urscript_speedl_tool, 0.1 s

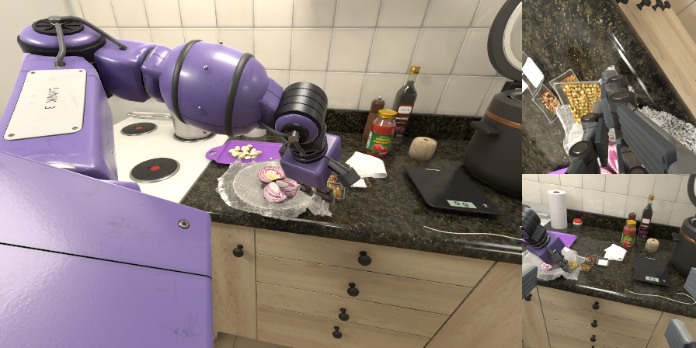R 282 22 19, 3 29 96, 99 11 -7, 128. L 135 323 432, 31 87 39, -52 50 -69, 2. Camera 413, 0 54 84, 100 0 0

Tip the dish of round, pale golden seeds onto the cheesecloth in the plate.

speedl(in_tool([0.000, 0.000, 0.000, 0.00, 0.00, 0.00]), a=5) # right
rq_move(0) # right
speedl(in_tool([-0.184, 0.080, -0.067, -0.30, 0.05, -0.42]), a=5) # left
rq_move(255) # left
